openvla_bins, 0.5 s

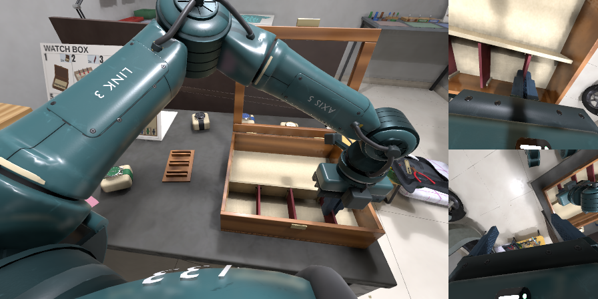R 411 -27 136, 0 73 68, -91 -29 31, 110. L 231 131 416, 0 74 68, 99 8 -9, 4. Base. Head 25 43. Camera 438, 0 -73 -68

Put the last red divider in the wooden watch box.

128 128 128 128 128 128 255 128 131 131 128 128 128 0 128 128 128 128 128
